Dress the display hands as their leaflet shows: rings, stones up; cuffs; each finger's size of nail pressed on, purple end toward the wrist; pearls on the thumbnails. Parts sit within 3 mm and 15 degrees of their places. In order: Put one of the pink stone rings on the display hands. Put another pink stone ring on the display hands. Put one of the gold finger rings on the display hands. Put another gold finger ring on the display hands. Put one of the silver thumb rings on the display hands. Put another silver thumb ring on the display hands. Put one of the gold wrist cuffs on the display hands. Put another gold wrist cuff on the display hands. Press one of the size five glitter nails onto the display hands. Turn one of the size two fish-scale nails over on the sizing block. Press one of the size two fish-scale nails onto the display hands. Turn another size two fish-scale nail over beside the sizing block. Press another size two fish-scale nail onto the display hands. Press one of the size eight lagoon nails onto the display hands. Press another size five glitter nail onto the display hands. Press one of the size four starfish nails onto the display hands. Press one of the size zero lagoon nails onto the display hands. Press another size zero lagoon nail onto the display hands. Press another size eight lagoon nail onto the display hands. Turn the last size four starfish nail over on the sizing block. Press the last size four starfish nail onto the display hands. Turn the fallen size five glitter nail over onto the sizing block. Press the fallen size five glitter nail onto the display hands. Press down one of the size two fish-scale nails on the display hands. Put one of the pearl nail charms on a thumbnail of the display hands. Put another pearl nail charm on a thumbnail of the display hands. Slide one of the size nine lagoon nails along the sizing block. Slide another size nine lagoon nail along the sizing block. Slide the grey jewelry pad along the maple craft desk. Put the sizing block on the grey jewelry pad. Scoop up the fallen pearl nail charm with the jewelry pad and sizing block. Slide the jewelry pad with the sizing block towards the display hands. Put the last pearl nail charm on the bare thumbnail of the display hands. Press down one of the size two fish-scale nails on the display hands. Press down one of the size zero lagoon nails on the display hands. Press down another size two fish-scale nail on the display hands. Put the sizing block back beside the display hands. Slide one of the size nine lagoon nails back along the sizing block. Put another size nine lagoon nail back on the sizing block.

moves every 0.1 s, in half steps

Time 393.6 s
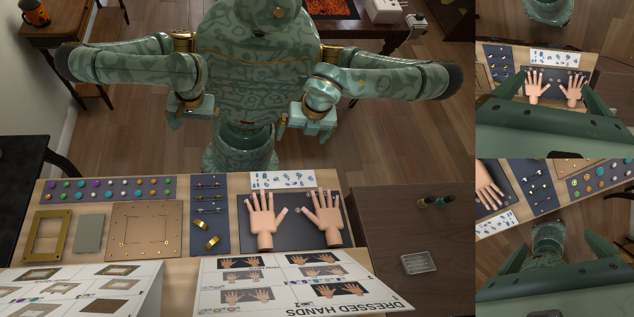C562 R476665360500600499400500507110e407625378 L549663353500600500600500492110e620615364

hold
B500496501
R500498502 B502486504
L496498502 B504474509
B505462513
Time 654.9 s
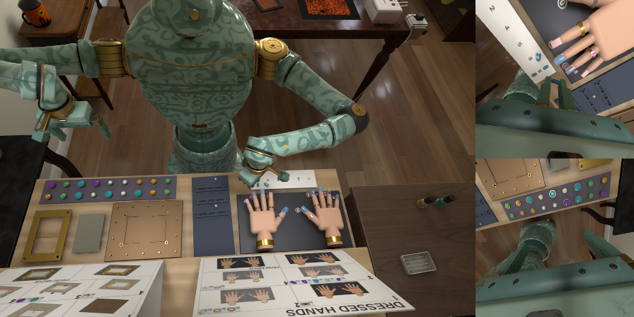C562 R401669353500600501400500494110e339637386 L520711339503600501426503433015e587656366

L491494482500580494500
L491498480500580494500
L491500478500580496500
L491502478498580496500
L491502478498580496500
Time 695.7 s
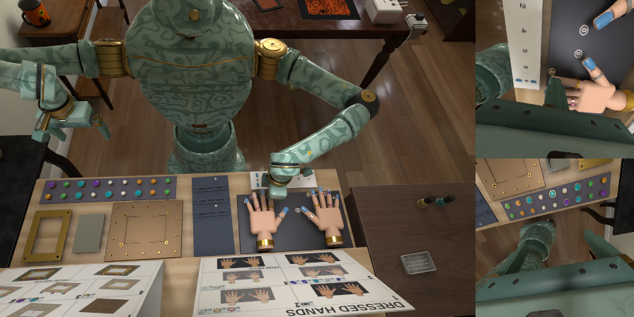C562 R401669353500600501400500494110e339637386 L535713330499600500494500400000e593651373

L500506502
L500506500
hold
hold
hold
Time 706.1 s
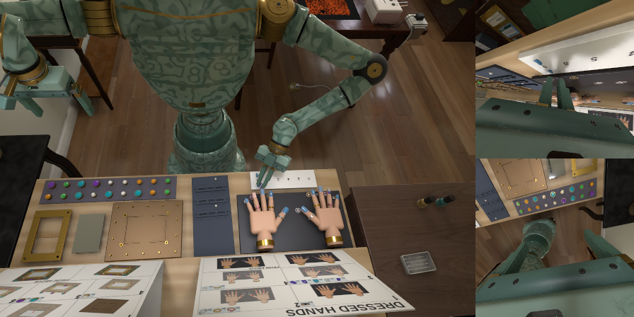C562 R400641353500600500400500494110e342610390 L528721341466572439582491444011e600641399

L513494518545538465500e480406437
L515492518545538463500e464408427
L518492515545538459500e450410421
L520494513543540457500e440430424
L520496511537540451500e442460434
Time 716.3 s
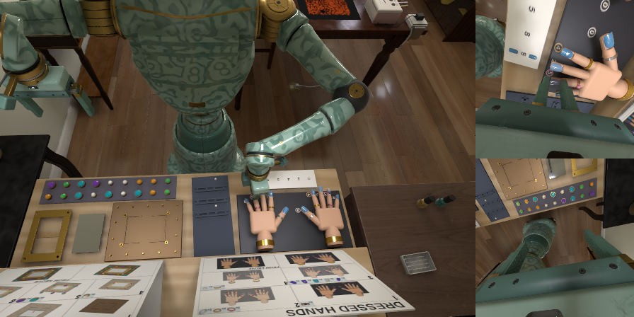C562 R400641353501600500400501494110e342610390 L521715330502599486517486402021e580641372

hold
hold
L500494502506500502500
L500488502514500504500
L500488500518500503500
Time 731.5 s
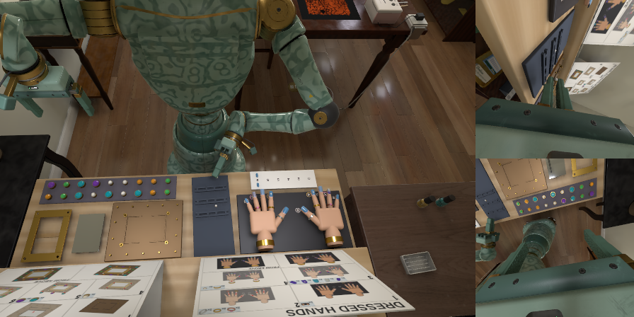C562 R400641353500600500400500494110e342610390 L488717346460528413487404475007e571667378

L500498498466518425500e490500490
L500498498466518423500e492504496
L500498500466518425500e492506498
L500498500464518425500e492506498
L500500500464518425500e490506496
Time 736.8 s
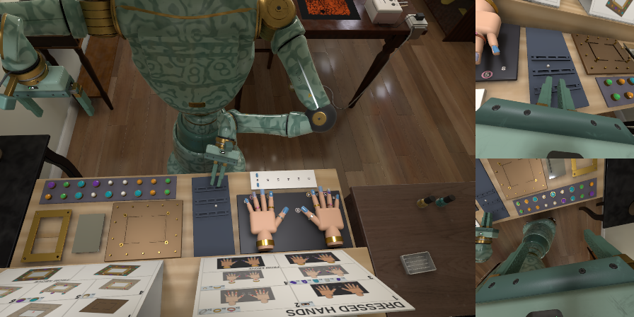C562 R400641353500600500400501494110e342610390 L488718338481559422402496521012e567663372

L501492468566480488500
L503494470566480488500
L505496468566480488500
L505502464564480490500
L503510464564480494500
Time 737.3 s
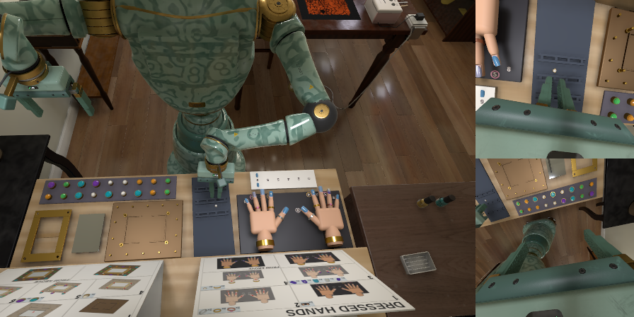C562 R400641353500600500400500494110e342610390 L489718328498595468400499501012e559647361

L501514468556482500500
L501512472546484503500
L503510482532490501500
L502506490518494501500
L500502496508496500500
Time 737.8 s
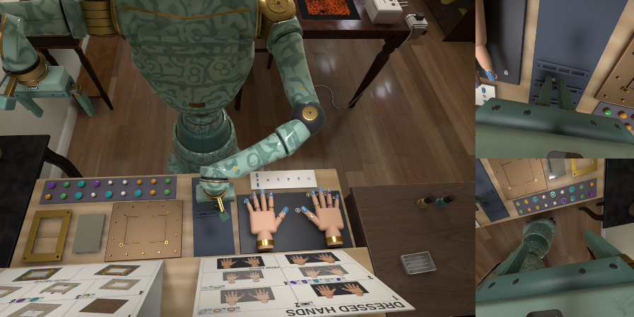C562 R400641353500600500400500494110e342610390 L489720322498600500400498490012e550646358

hold
hold
hold
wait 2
L502508502
L502516502
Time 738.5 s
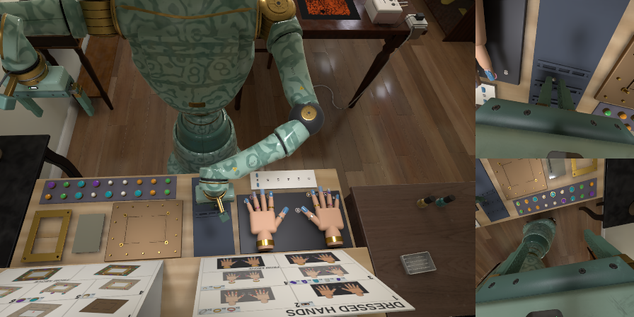C562 R400641353501600500400501494110e342610390 L489721322499600500401499490012e550646358

L502518502
L500518502
L500516502
L500510500
L500504500
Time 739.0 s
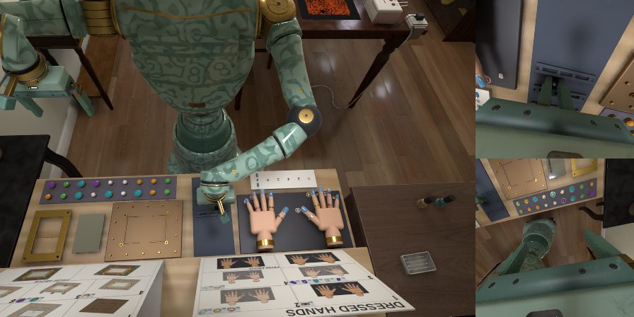C562 R400641353501600500400501494110e342610390 L489726322499600500401499490012e549649358

hold
hold
hold
hold
L498498502
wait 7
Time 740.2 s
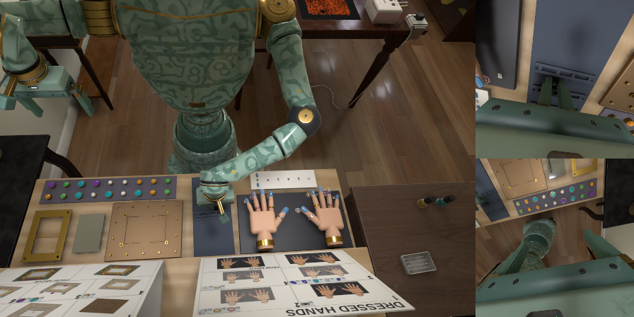C562 R400641353501600500400501494110e342610390 L489726322499600500401499490012e549649358

L500498502500500500495
hold
hold
L500500500
hold
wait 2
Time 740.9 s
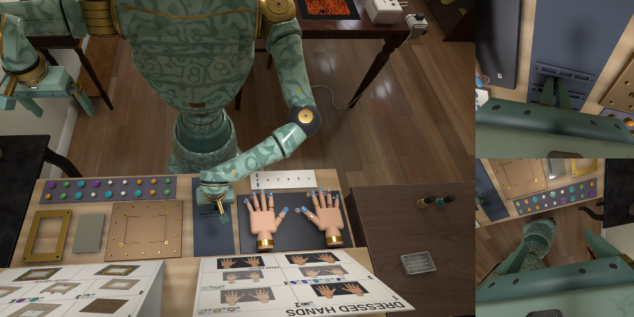C562 R400641353501600500400501494110e342610390 L489726323499600500401499490006e549649358

L500488500
L502474500
L508456500500504500500
L516440500500508500500
L532428497500512500500
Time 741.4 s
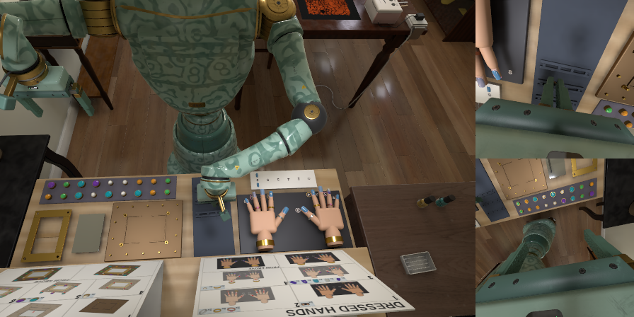C562 R400641353501600500400501494110e342610390 L491717322499600500400499493006e552644358

L550428495500518500500
L572452490502520500500
L590480489502520500500
L598496487500522500500
L598500487500522500500
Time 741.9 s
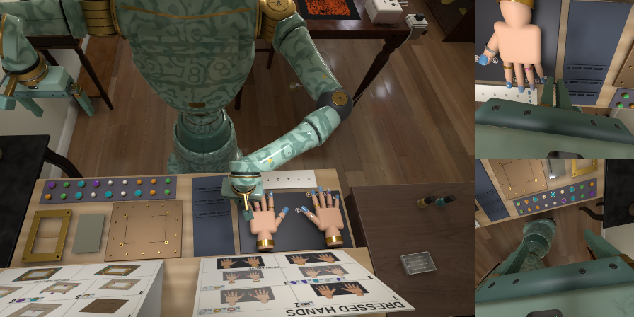C562 R400641353501600500400501494110e342610390 L511706320499600499401499512006e568639363

L598500487500520500500
L598500489500520500500
L594502489500518500500e543496531
L586504490500518498500
L570510490500514498500
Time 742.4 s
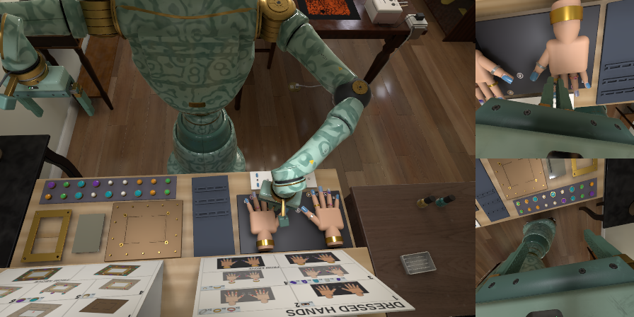C562 R401641353501600500400501494110e342610390 L537707316498600499405499530006e581639373

L554514492500510500500
L536512497500506500500
L520508499500504500500
L510504500
hold
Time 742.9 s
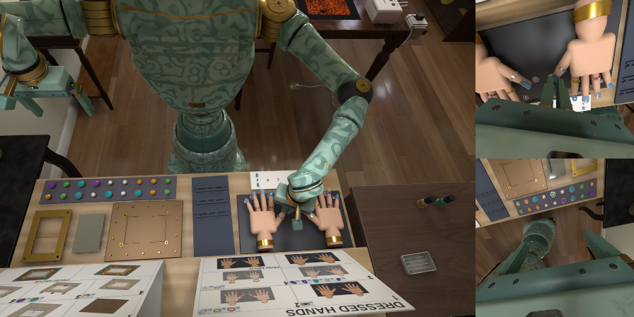C562 R400641353501600500400501494110e342610390 L545710315498600500407498535006e584640376

hold
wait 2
L498506500
L498514500
L500514502
L500510502
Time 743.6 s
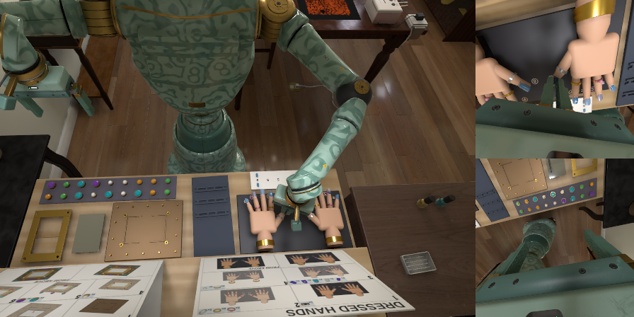C562 R400641353501600500400501494110e342610390 L545712315498600500406499535006e583642375

hold
L500500500
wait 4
L500500500
hold
L500500502500500498506
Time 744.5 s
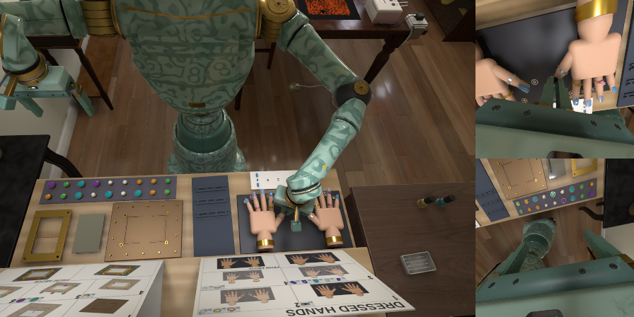C562 R400641353501600500400501494110e342610390 L545713315498600500406499535006e583642375

hold
hold
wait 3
L500492500
L500484500
L500480500
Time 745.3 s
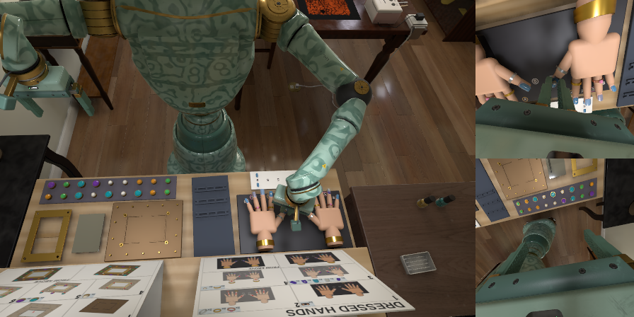C562 R400641353501600500400501494110e342610390 L545712315499600499406500535012e583641375

L500482502
L500488502
hold
hold
hold
hold
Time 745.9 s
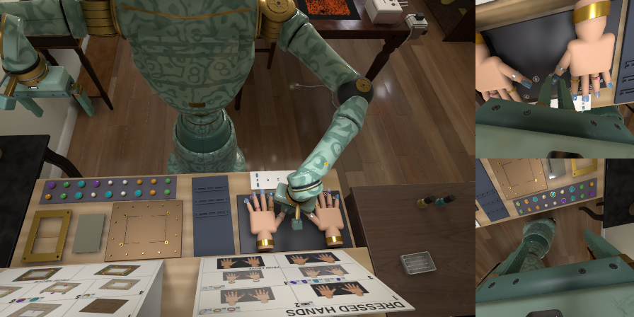C562 R400641353501600500400501494110e342610390 L545709315499600500406499535012e584640375

L496494510
L491488522500494500508
L483490530500470500500
L475496535500446502500
L471502537500430502500
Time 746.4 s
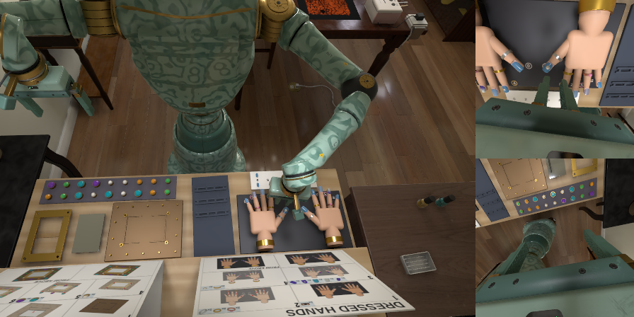C562 R400641353501600500400501494110e342610390 L541708322499600499400499507020e586639377

L471504539500420500500e506486502
L469502541500418500500
L469500541502418500500
L469502539502418500500
L469504541500418500500
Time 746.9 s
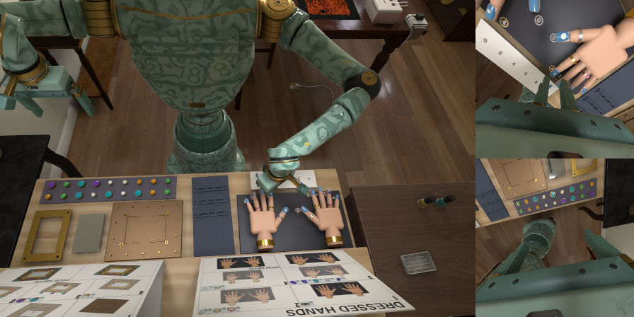C562 R400641353501600500400501494110e342610390 L533709333499600499424499435020e587636378

L469504541500418500500
L471506539500418502500
L477520535502420502500
L483534528502426500500
L489542520500440500500
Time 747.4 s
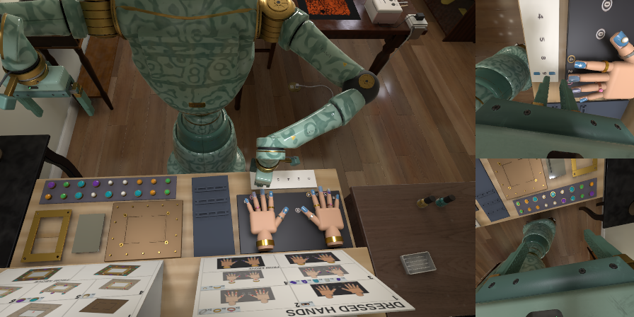C562 R400641353500600500400500494110e342610390 L526714342499600500486500401020e586637377

L494542510500458500500
L500532506500474500500
L502520504500484500500
L500508502
hold
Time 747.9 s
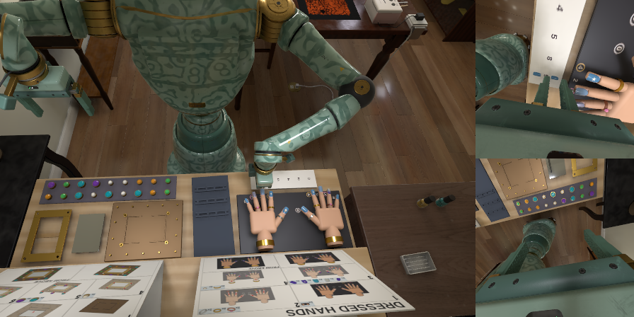C562 R400641353501600500400501494110e342610390 L526721343499600500505500400020e585641377

hold
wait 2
L500506500
L500512500
L500518500500502500500
L500520500
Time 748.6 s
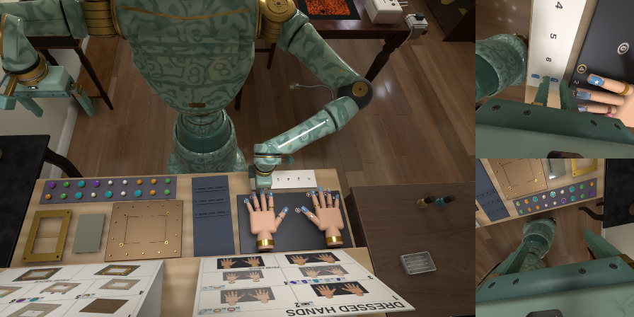C562 R400641353501600500400501494110e342610390 L526724343499600500504500400020e585642377

L498516500
L500510502
hold
hold
L500500500500500500496
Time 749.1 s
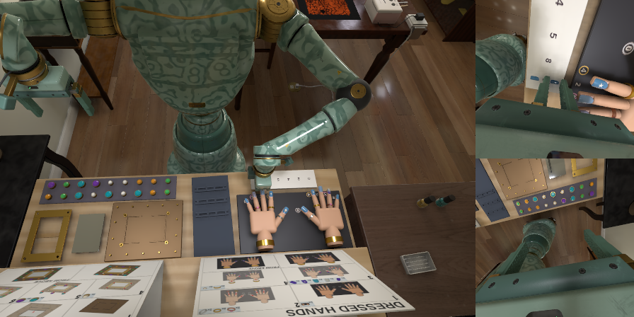C562 R400641353501600500400501494110e342610390 L526726343499600500504500400019e584643377

L500500500
hold
hold
L500500500500500500497
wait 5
L498492500e500490498
L494484500e498484494
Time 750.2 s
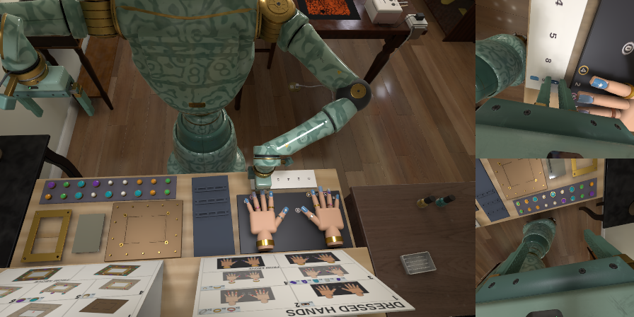C562 R400641353500600500400501494110e342610390 L526725342499600500504500400015e584643376

L476486501
L458494499
L454500497
L460506497
L476516499
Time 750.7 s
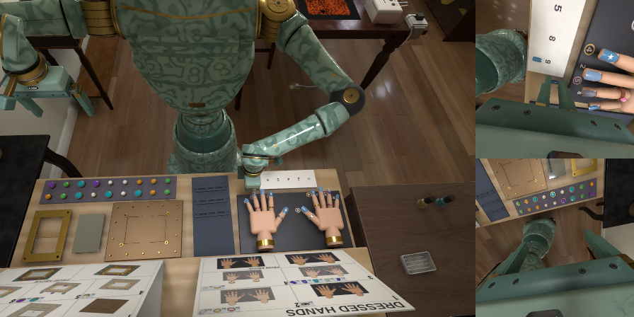C562 R400641353500600500400501494110e342610390 L516724342499600500504500400015e578643371

L492522500
L500518500
L500510502
L500504502
L500500500500500500504
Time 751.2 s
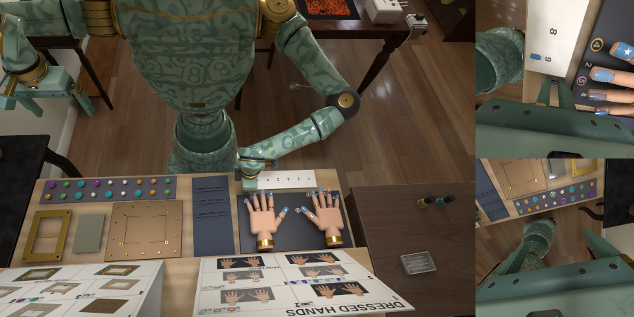C562 R400641353501600500400501494110e342610390 L515728342499600500504500400015e576645370

hold
hold
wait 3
L500492500
L500484502
L502472504
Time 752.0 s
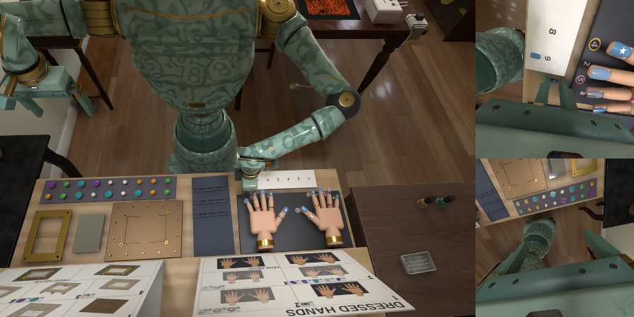C562 R400641353501600500400501494110e342610390 L515727342499600500504500400019e576644370

L508466508
L523474523
L537486539500502500500
L539494541
L533496535
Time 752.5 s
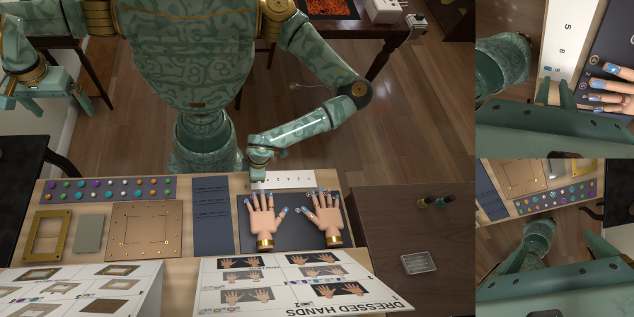C562 R401641353501600500400501494110e342610390 L522721349499600499503499400019e585641376

L521498523
L512498514
L506498508
hold
hold
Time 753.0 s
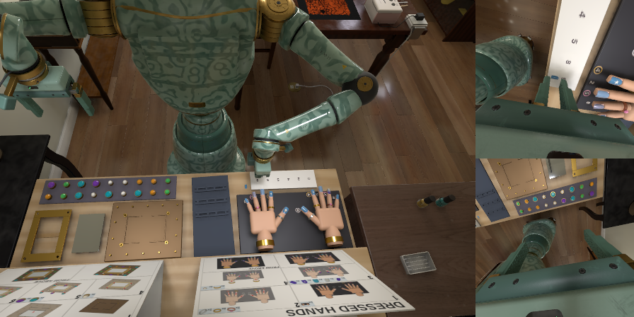C562 R400641353501600500400501494110e342610390 L525721352499600500503500400019e588640379

L500500500
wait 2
L500506500500502500500
L500514500
L500518500
L500520500
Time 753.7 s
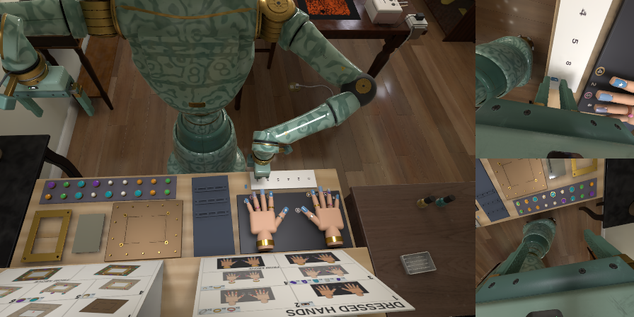C562 R400641353501600500400501494110e342610390 L525723352499600500502500400019e587642379

L500516500
L500510502
L500506502
hold
hold
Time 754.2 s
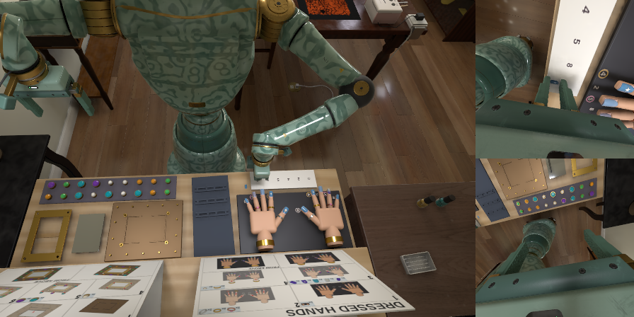C562 R400641353501600500400501494110e342610390 L525726352499600500502500400019e587643379

L500500500500502500497
hold
hold
hold
L500500502500500500497
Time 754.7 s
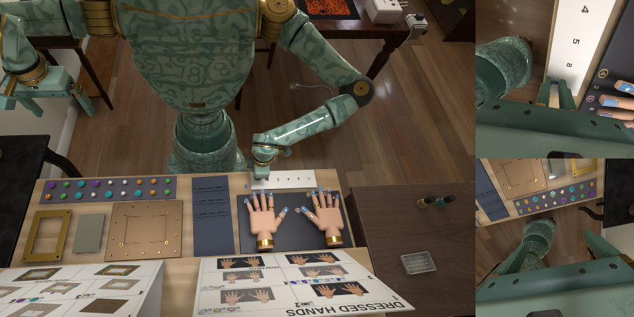C562 R400641353501600500400501494110e342610390 L525726352499600500502500400013e587643379

hold
hold
L500500500
hold
hold
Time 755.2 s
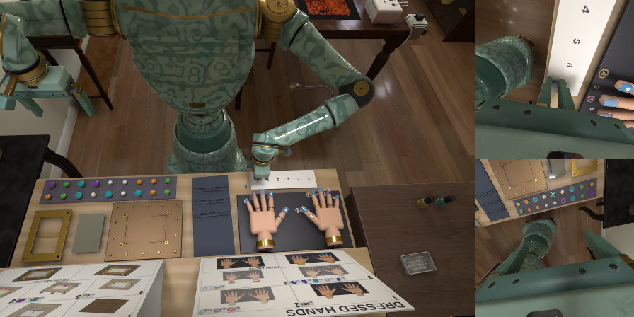C562 R400641353501600500400501494110e342610390 L525726352499600500502500400013e587643379

hold
hold
hold
L500498500500500500514
hold
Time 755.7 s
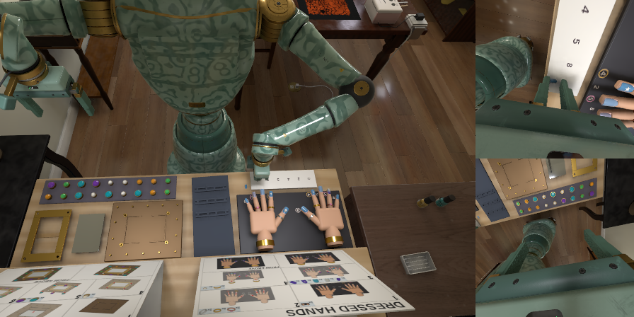C562 R400641353501600500400501494110e342610390 L525726352499600500502500400027e587643379

hold
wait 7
L502500500500502500500
L504500500500506500500
L504500502500508500500
L502500502500506500500
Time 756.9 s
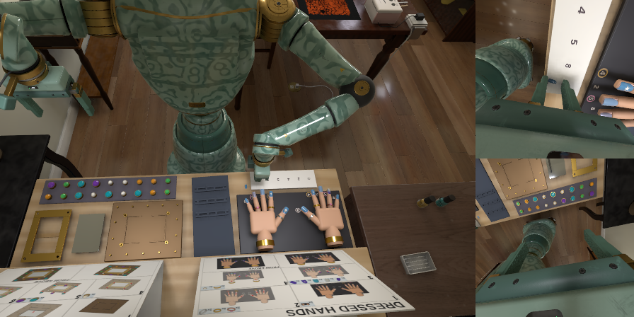C562 R400641353501600500400501494110e342610390 L526726352499600500497500400027e587643380

L502500500
hold
hold
L500500500500500500490
hold
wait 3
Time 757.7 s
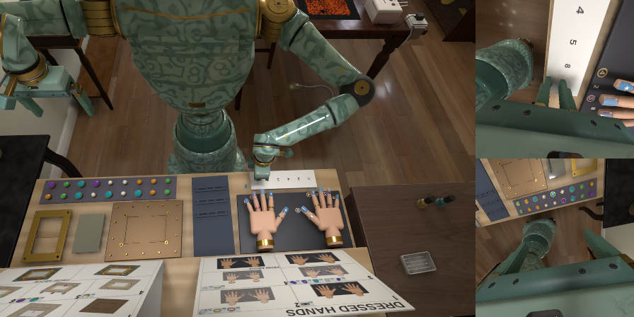C562 R400641353501600500400501494110e342610390 L526726352499600500497500400017e587643380

hold
hold
L500500498500498500500
L500500494500496500500
L502500488500494500500
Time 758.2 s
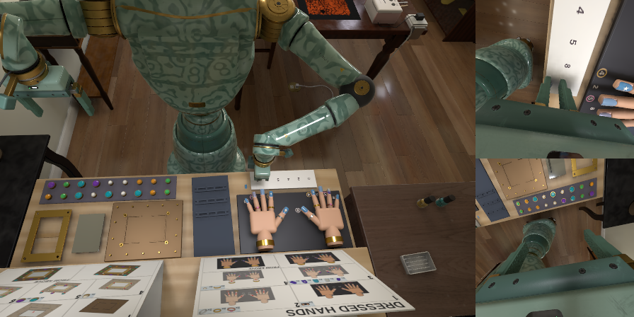C562 R400641353501600500400501494110e342610390 L526726351499600500498500400017e587643379

L502500486500492500500
L500500488500492500500
L500500490
L500500494498498500500
hold
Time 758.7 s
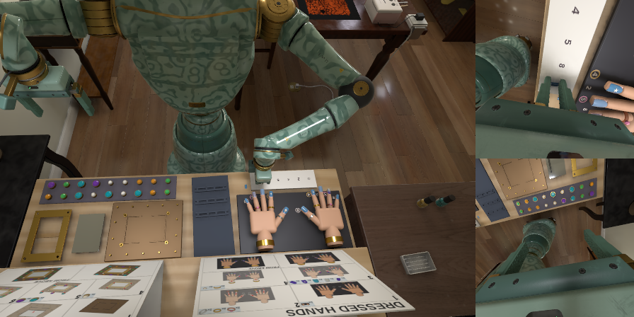C562 R400641353501600500400501494110e342610390 L526726348499600500503500400017e586643379

hold
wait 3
L498498502500500500504
hold
L500498500
L500494500500502500500
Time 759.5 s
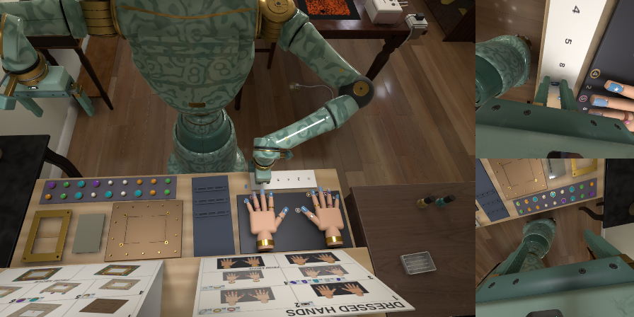C562 R400641353501600500400501494110e342610390 L526726348499600500503500400021e586643379

L500488500500510500500
L500490500500532500500
L500494500500552500500
L500496500500568500500
L498498500500576500494
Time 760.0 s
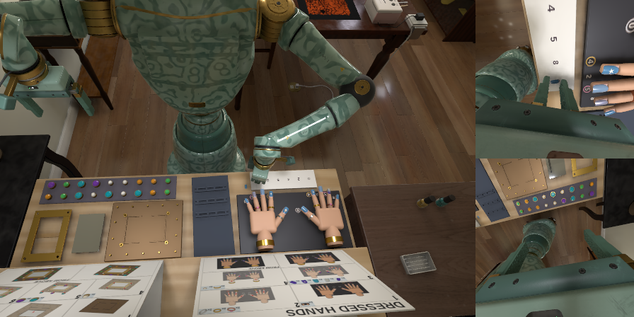C562 R400641353501600500400501494110e342610390 L526724348499600500467499406021e587642379

L498498500500578500500
L498498500500578500500
L500500500500578500500
L500500498500576500500
L498498498500568500500
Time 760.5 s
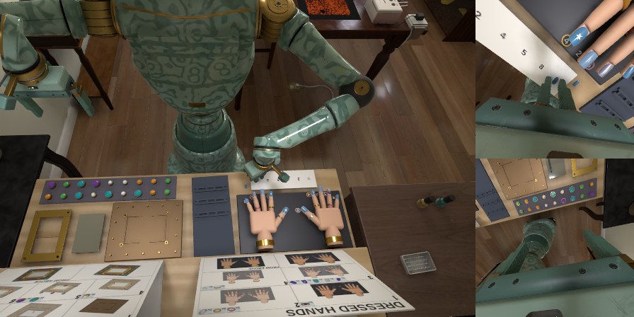C562 R400641353501600500400501494110e342610390 L526724348499600500412499452015e587643379

L498498500500556500500e498494496
L500498500500540500500
L500498500500524500500
L500500500500512500500
hold
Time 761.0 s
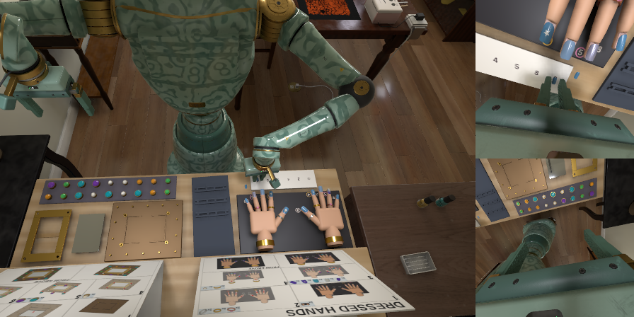C562 R400641353501600500400501494110e342610390 L525723348499600500401499484015e586642378

hold
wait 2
L500502502500500500497
L500504502
L500506502
L500508504
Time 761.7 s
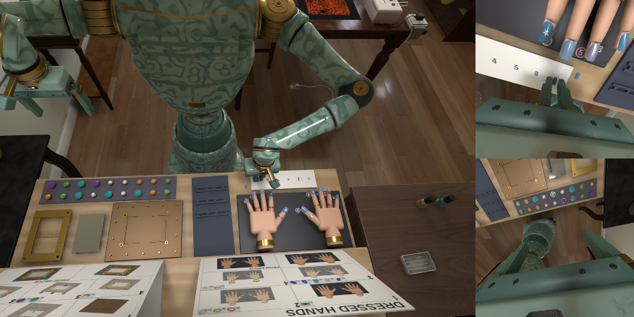C562 R400641353501600500400501494110e342610390 L526724348499600500401499485012e586643378

L500508504498502500500
L500506502
hold
hold
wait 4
L500500502500500500496
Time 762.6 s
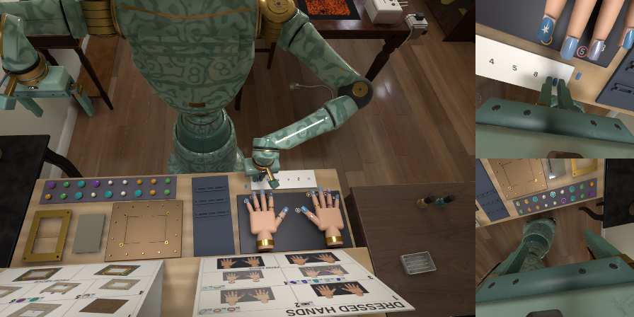C562 R400641353501600500400501494110e342610390 L525726348499600499401499485012e586643378

hold
hold
hold
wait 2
L500490500500496500500
L498482500500486500500
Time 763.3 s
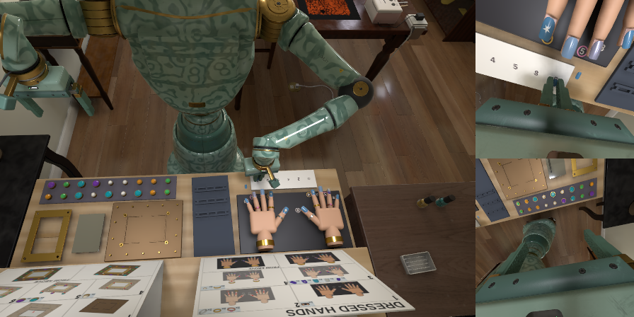C562 R400641353501600500400501494110e342610390 L525725348499600499401499483008e586643379

L494486500500460500500
L490494502500434500500
L488498504500420500500
L488498504500414500500
L488498502500412502500
